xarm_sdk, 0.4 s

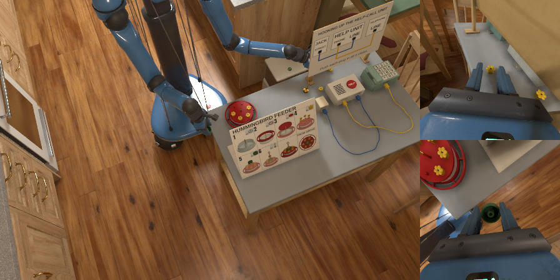R 565 11 121, 11 25 -96, 91 -41 0, 43. L 413 751 44, 43 81 -41, 89 -47 0, 33. Base. Camera 1340 -151 1690, -41 9 -91, 35 93 -7
right.set_servo_cartesian([565.1, 11.4, 120.6, 180.0, -15.8, 65.9])
right.set_gripper_position(385)
left.set_servo_cartesian([412.6, 750.7, 43.9, 179.5, -65.7, 62.8])
left.set_gripper_position(302)
base.move(0.0, 0.0, 0.0)

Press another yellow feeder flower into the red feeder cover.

right.set_servo_cartesian([565.6, 16.5, 118.2, 179.9, -15.9, 66.4])
right.set_gripper_position(296)
left.set_servo_cartesian([412.3, 750.1, 44.7, 179.4, -65.8, 62.7])
base.move(0.0, 0.1, 0.0)
